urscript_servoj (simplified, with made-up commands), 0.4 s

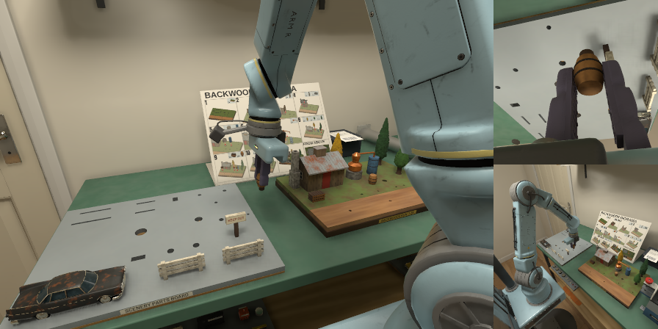R joints -28 18 -23 125 9 46 68, 438 78 133, 0 10 -99, -100 -1 0, 20. Torso joints 518. Base. Camera -37 244 370, 88 -26 -39, -29 -96 -3
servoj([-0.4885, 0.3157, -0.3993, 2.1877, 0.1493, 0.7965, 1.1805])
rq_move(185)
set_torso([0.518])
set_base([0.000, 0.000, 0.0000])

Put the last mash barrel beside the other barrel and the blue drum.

servoj([-0.2367, 0.3473, -0.4225, 2.1458, 0.1445, 0.8529, 0.8799])
rq_move(200)
